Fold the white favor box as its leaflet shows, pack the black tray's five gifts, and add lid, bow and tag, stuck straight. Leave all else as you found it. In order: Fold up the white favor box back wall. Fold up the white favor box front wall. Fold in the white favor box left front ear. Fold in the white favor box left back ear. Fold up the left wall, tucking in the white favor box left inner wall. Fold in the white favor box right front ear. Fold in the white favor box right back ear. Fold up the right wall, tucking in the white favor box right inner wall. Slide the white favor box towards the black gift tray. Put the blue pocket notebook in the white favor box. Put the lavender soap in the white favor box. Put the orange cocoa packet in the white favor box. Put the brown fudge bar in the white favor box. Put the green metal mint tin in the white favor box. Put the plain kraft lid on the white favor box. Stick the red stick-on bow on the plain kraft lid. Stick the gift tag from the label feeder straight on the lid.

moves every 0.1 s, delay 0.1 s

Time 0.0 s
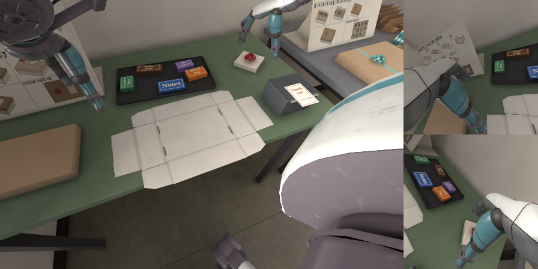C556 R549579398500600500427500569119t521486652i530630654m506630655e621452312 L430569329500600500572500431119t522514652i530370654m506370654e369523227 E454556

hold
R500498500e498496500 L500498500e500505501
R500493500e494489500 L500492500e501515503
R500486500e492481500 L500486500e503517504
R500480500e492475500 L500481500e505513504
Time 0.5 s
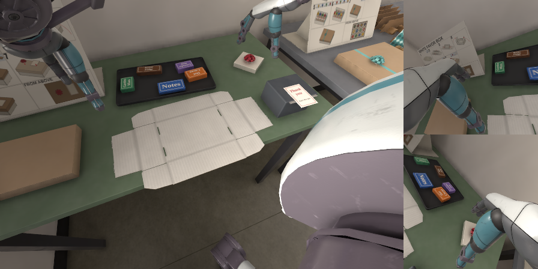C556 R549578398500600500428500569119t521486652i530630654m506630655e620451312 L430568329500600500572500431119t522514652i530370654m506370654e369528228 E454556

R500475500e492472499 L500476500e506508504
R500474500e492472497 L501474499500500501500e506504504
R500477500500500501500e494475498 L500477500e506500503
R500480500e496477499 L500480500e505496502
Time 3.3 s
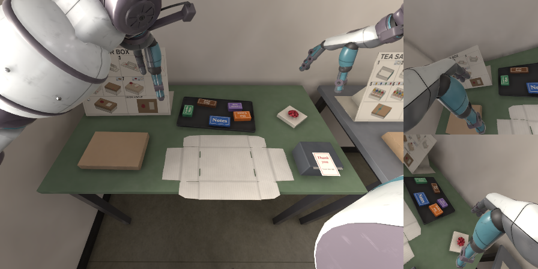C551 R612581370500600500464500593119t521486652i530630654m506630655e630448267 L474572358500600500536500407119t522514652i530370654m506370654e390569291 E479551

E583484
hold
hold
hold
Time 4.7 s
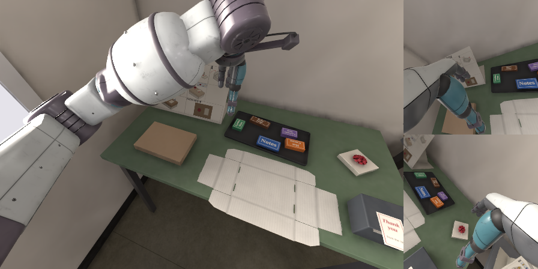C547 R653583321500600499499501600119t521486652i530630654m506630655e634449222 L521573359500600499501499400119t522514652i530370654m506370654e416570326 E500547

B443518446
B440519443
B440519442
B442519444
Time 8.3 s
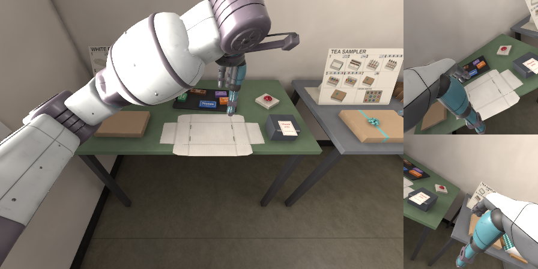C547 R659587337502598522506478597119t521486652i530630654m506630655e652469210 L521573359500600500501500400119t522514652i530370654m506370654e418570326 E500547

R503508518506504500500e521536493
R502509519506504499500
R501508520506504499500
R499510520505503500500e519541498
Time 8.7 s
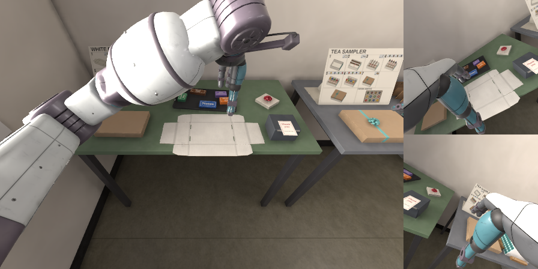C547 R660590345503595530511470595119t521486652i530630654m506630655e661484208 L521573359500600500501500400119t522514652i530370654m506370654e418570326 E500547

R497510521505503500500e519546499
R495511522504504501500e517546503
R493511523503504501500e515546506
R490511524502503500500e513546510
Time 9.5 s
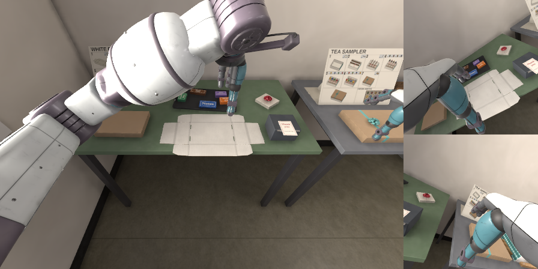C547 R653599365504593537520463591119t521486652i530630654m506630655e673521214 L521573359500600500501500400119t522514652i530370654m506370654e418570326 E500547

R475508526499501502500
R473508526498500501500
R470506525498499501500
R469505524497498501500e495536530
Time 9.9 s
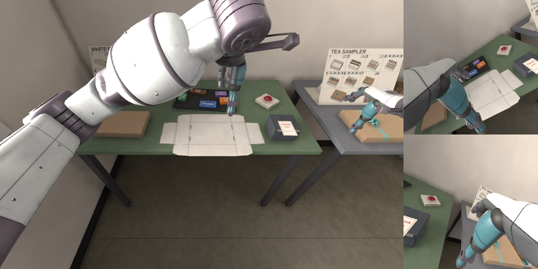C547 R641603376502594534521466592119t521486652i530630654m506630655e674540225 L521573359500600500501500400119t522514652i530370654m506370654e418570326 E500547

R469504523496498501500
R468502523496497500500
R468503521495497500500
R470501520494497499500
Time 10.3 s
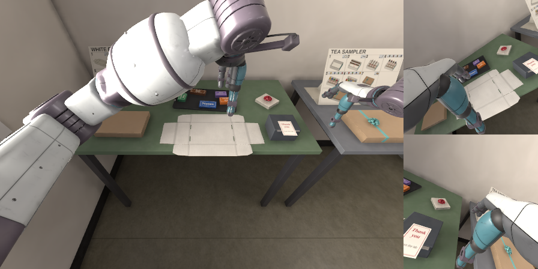C547 R627605386499596528518472594119t521486652i530630654m506630655e671556238 L521573359500600500501500400119t522514652i530370654m506370654e418570326 E500547

R470500518493496499500
R470499516492495499500
R471499514492495499500
R471498512492495499500e483519532
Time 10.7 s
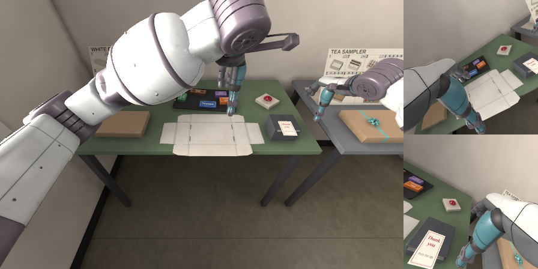C547 R614605393499598517511483598119t521486652i530630654m506630655e665566253 L521573359500600500501500400119t522514652i530370654m506370654e418570326 E500547

R470497510492494499500e481518533
R470497509492493499500e481514531
R471495508492493499500e481511530
R472495505492493499500e481509529
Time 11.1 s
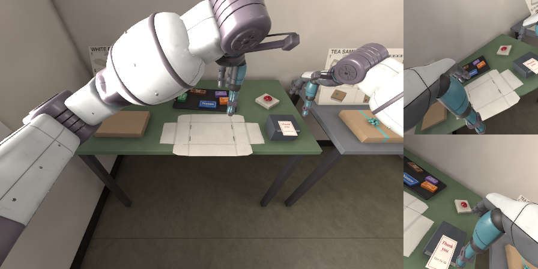C547 R602604397500600505502495600119t521486652i530630654m506630655e657574267 L521573359500600500501500400119t522514652i530370654m506370654e418570326 E500547

R472494504493492499500e482508526
R473493503494492499500e482506525
R475492503494493499500e483505523
R477492502494493499500e484503521
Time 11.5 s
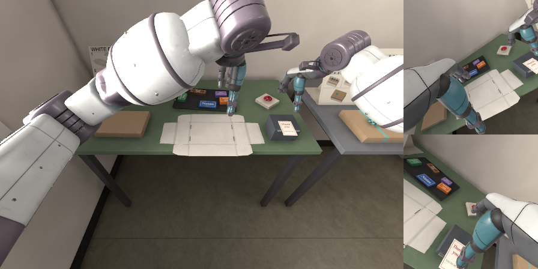C547 R590601398501600495490505599119t521486652i530630654m506630655e649577279 L521573359500600500501500400119t522514652i530370654m506370654e418570326 E500547

R479492501495493500500e485502519
R481493500495494500500e487502516
R483494499496494499500e488502514
R486494500497495499500e489501512
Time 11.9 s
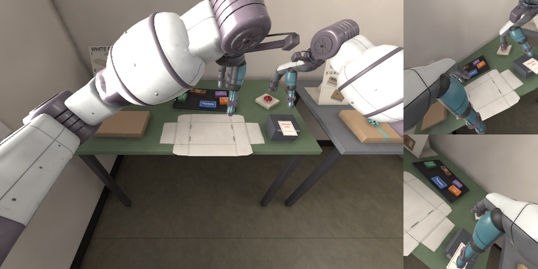C547 R581598397503599487480513597119t521486652i530630654m506630655e642578287 L521573359500600500501500400119t522514652i530370654m506370654e418570326 E500547

R488495500497496500500e491500510
R490497499498497500500e493500508
R493498499498497500500e495501506
R496498500
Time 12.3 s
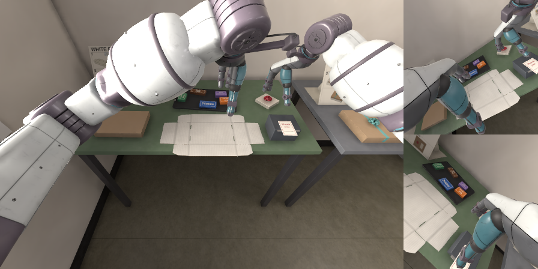C547 R576596397505599484475517595119t521486652i530630654m506630654e638578291 L521573359500600500501500400119t522514652i530370654m506370654e418570326 E500547

hold
hold
hold
R499503501t500502501i500498501m500498500 L494506505500501500500t500498501i500502501m500502500e487493498
R498507502t500505501i500495501m500494500 L486513511499502500500t500495501i500505501m500506500e473485495
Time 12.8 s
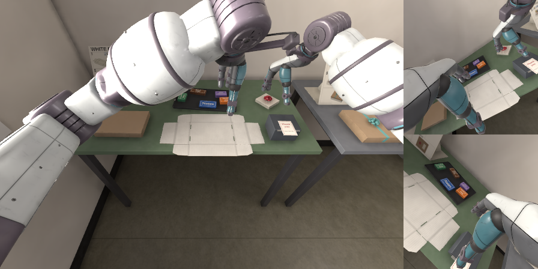C547 R575595397505598483474518595119t521486652i530630654m506630654e637578293 L521573359500600500501500400119t522514652i530370654m506370654e418570326 E500547

R495514504t500508501i500492501m500491500 L474522521498503500500t500492501i500508501m500509500e456473491
R493519507t500510501i500491500m500490500 L464531529497504500500t500490501i500509500m500510500e446476485
R493522508t500510500i500490500m500490500 L457537534496505499500t500490500i500510500m500510500e450495479
R493522508t500510500i500490500m500490500 L456539536496505499500t499490500i500510500m500510500e458511477
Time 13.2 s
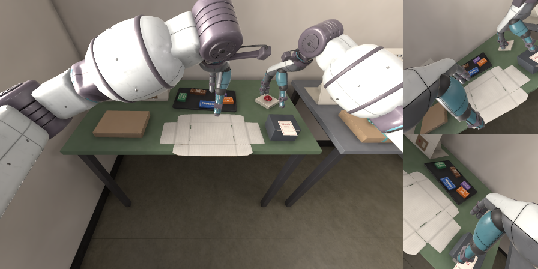C547 R574601399505598483474518595105t522495653i530620655m506621654e636581293 L511582367498600497496497400105t522505653i530380655m506379654e401561323 E500547

R493524507t500510500i500490500m500489500 L456540536497505500500t499490500i500510500m500511500e466521477
R493524507t500511500i500490500m500489500 L456540536497505500500t500489500i500510500m500511500e472524478
R493523508t500511500i500490500m500489500 L456540536497505500500t500489500i500510500m500511500e475519479
R493523508t500502500i500498500m500499500 L455540536497505500500t500498500i500501500m500501500e478513481
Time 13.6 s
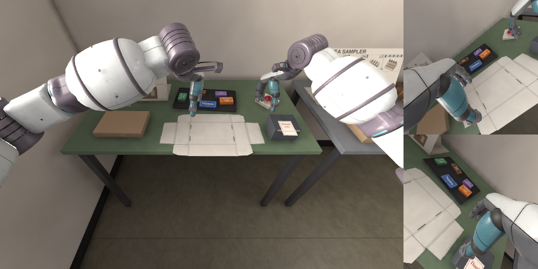C547 R571611402505598483474518595079t522508653i530607655m506607654e633585294 L492599382498600491488491401079t521492653i530393655m506393654e387568313 E500547

R493523508t500513499i500491499m500496499 L455540535497505500500t501488499i500509499m500504499e482511484
R493524507t499500500i500498500m500497500 L456541535497505500500t500500499i500502500m500503500e486510487
R494523507t500502500i500498500m500496500 L458539534498505500500t500498500i500503500
R494520506i500501500 L461535532498505500500t500492500i500506500m500504500
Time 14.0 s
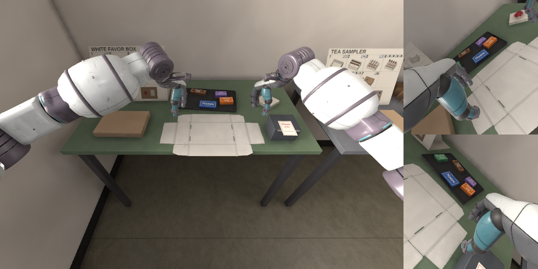C547 R568621406504598483474518595061t521518653i530598654m506601654e629589295 L473616397497599485481485403061t522482653i530401654m506399654e380572307 E500547

R495515505 L470527524499504500500t500499500i500501500m500501500
R497509503 L481517515500502500500t500501500i500499500
R499504501 L491508507
hold
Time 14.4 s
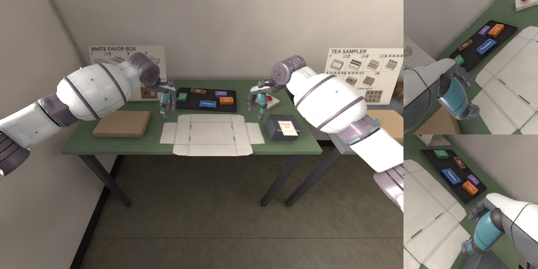C547 R565628408505598483474518595063t521516653i530599654m506600654e627591296 L460628407496598483475482405059t521481653i530402655m506401654e379575305 E500547

hold
hold
R500504500 L500505500
R501510500 L500510500
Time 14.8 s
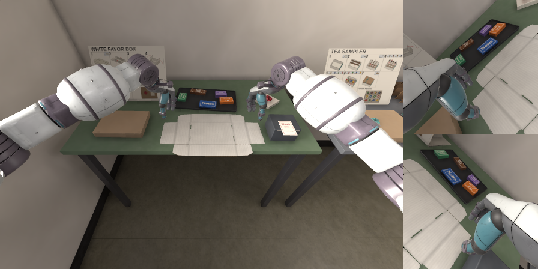C547 R565628408505598483474517595063t521516653i530599654m506600654e626591296 L459628408496599483475483405061t521483653i530401655m506401654e379575305 E500547

R501519501500501500500 L501519500
R502524501 L502525501
R501526500 L502526501e504507500
R500523500501500500500 L501522501
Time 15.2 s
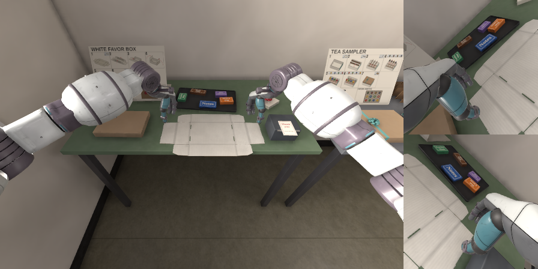C547 R566636408504598483475518595063t521516653i530599654m506600654e626594295 L460636408496598483475483405061t521483653i530401655m506401654e380579304 E500547

R500518500 L501517500500500500500
R500513499 L501513499
R500508500 L500508500
R500505500 L500505500
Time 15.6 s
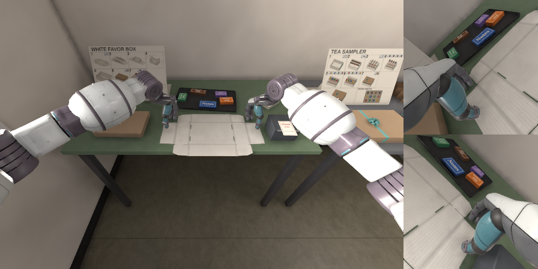C547 R566644408504599484475517595063t521516653i530599654m506600654e625597293 L460644408495598483475482405061t521483653i530401655m506401654e382581304 E500547

R500503500
hold
hold
Ri500501501 L500502501
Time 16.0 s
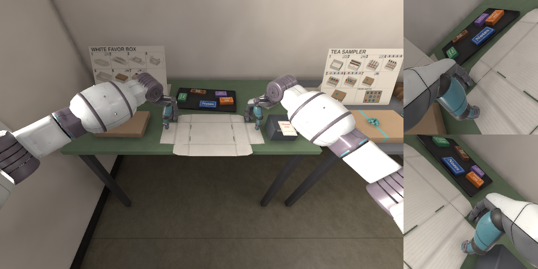C547 R566645409504599484475516595062t521516653i530599654m506600654e625598293 L460645408495598483475482405061t521483653i530401655m506401654e382582304 E500547

L500503501
L500504500
L499505500i500499500
hold
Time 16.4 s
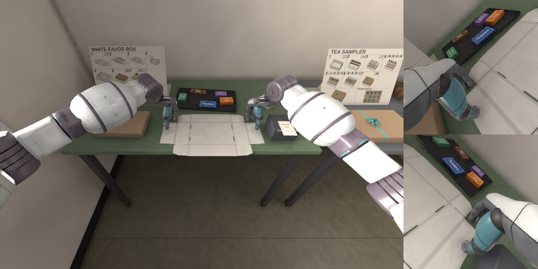C547 R566645409504599485475516595062t521516653i530598655m506600654e625598293 L460646408496599484475483405061t521483653i530402654m506401654e382582304 E500547

Ri501502500
hold
Li500498500
Ri500502500
R499503499 L501504498
R497503497 L502504496i500497501
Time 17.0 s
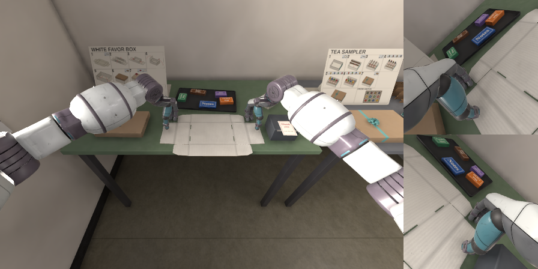C547 R566645409504599485475516595063t521516653i530599655m506600654e625598293 L460646408496599484475484405061t521483653i530402654m506401654e381583304 E500547

R496504492 L503505492
R496504488 L504505488
R497504485 L504506484
R499504484 L502506483i501502500
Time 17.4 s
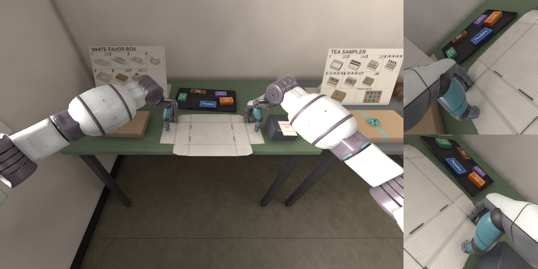C547 R565645405504599485475515596064t521516653i530601655m506600654e626599291 L461646405496599485475484404063t521483653i529398655m506401654e380583303 E500547

R500504487i500498500 L500506486
R500504492i500497500 L500506491i501504500
R500504496 L500506495i501504500
Ri500497500 Li501504500
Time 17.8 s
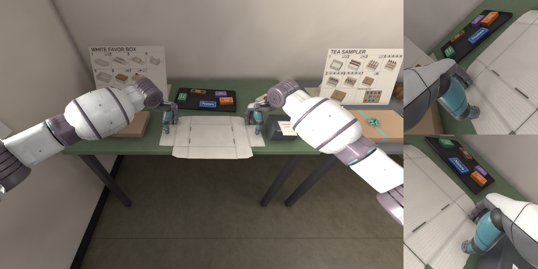C547 R564645400504599485475515596064t521517653i530601655m506600654e629600288 L462646400496599485475485404063t521483653i530398655m506401654e377584300 E500547

Ri500496500 Li501505500
hold
Ri501496500 Li500505500
hold
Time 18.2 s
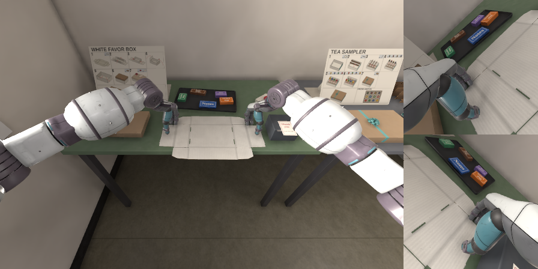C547 R564645400504599485475515595063t521517653i530600655m506600654e629600287 L462646400496599485475484404062t521483653i531400655m506401654e377584300 E500547

hold
Ri500498500
L499504499i499503500
R500498499 L499500499
R500492500i500499500e502493504 L500495499
